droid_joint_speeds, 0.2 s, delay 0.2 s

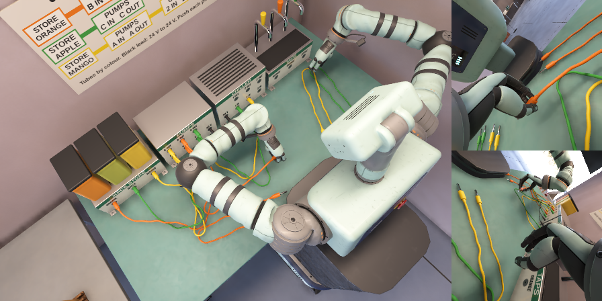R joints 44 85 -28 106 144 -84 -40, 451 -300 148, 11 1 -99, 1 100 2, 20, tips 12 23 104, 18 55 105, 4 55 105. L joints 92 43 -84 111 153 -93 -72, 310 49 77, -1 -6 -100, 100 3 -2, 9, tips 13 -27 104, 19 -49 105, 3 -49 106. Torso joints 210. Base. Camera 49 362 1104, 36 -17 -92, -64 -76 -10

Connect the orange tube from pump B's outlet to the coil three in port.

[0.00, 0.00, 0.00, 0.00, 0.00, 0.00, 0.00, 0.75, 0.000, 0.000, 0.000, 0.000, 0.000, 0.000, 0.000, 0.000, 0.000, -0.02, -0.07, 0.07, -0.30, -0.13, 0.33, 0.23, 1.00, 0.000, 0.000, 0.000, 0.000, 0.000, 0.000, 0.000, 0.000, 0.000, 0.000, 0.000, 0.000, 0.00]
